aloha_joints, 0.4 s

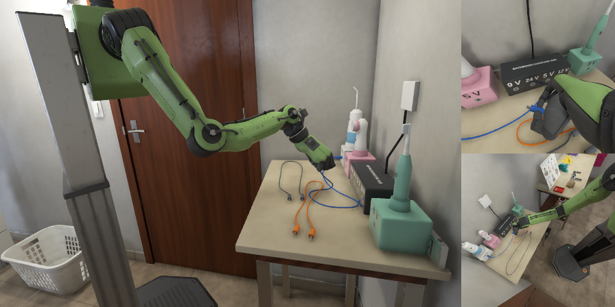R joints 15 26 84 -75 101, 561 -411 80, 46 19 -87, 0 -98 -22, 2, tips 18 34 107, 19 56 108, 7 45 64, -10 43 57. Torso joints 814. Base. Camera -115 -851 373, 54 79 -27, 81 -58 -9
[0.253, 0.452, 1.458, -1.309, 1.759, 0.02, 0.018, 0.034, 0.107, 0.019, 0.056, 0.108, 0.007, 0.045, 0.064, -0.010, 0.043, 0.057, 0.814, 0.000, 0.000, 0.000]

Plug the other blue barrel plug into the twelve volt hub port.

[0.286, 0.521, 1.313, -1.552, 2.271, 0.00, 0.018, 0.040, 0.104, 0.020, 0.048, 0.105, 0.007, 0.045, 0.063, -0.010, 0.043, 0.056, 0.814, 0.000, 0.000, 0.000]
